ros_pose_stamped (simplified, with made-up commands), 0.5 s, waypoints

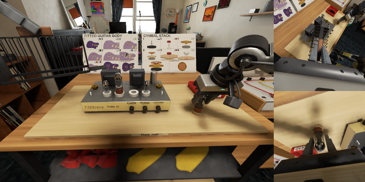R 484 -217 70, 42 4 -91, -8 100 1, 37. L 442 284 308, 35 -61 -71, -87 -50 0, 14. Base. Head 3 30. Camera 130 5 310, 86 5 -50, 5 -100 0
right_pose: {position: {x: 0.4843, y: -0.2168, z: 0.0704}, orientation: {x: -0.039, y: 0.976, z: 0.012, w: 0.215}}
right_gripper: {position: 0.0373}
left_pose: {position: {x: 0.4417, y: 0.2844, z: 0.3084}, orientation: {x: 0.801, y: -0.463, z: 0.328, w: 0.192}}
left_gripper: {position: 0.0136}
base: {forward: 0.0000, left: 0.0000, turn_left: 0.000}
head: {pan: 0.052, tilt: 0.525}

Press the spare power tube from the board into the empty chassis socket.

right_pose: {position: {x: 0.4843, y: -0.2163, z: 0.0959}, orientation: {x: -0.039, y: 0.976, z: 0.012, w: 0.215}}
right_gripper: {position: 0.0003}
left_pose: {position: {x: 0.4414, y: 0.2844, z: 0.3092}, orientation: {x: 0.800, y: -0.463, z: 0.329, w: 0.192}}
left_gripper: {position: 0.0000}
base: {forward: -0.0001, left: 0.0000, turn_left: 0.000}
head: {pan: 0.050, tilt: 0.525}
